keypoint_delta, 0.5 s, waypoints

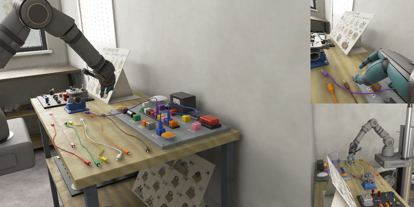R -234 268 1196, -42 81 41, 46 -19 87, 12, tips 13 22 105, 13 57 105, 6 37 62. Base. Camera 378, -2 26 96, 100 6 0

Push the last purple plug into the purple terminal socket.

R451603522438420544458433542t500500500i500500500m500500500 B500500500
